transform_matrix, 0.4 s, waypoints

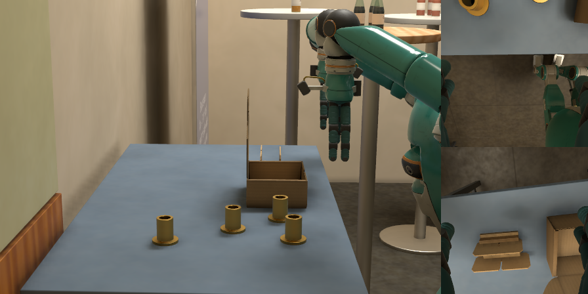R 371 -24 160, 0 0 -100, 0 100 0, 126, tips 0 -75 146, 12 74 147, -12 74 147. L 362 355 177, 0 0 -100, 0 -100 0, 126, tips 0 75 145, 12 -74 147, -12 -74 147. Base. Camera 433 1817 510, 11 -97 -23, -99 -11 0
right matrix: -1.000 0.001 0.000 0.371 0.001 1.000 0.001 -0.024 0.000 0.001 -1.000 0.160; gripper: 0.126; thumb: 0.000 -0.075 0.146; index: 0.012 0.074 0.147; middle: -0.012 0.074 0.147
left matrix: 1.000 0.000 0.000 0.362 0.000 -1.000 0.000 0.355 0.000 0.000 -1.000 0.177; gripper: 0.126; thumb: 0.000 0.075 0.145; index: 0.012 -0.074 0.147; middle: -0.012 -0.074 0.147
base: 0.000 0.000 0.000

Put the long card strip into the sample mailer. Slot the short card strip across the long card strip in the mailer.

right matrix: -0.995 -0.103 -0.002 0.382 -0.103 0.994 0.020 -0.029 -0.001 0.021 -1.000 0.157; gripper: 0.109; thumb: 0.000 -0.063 0.146; index: 0.012 0.061 0.147; middle: -0.012 0.061 0.147
left matrix: 0.999 0.052 0.000 0.365 0.052 -0.999 0.000 0.342 0.000 0.000 -1.000 0.175; gripper: 0.110; thumb: 0.000 0.063 0.146; index: 0.012 -0.062 0.147; middle: -0.012 -0.062 0.147
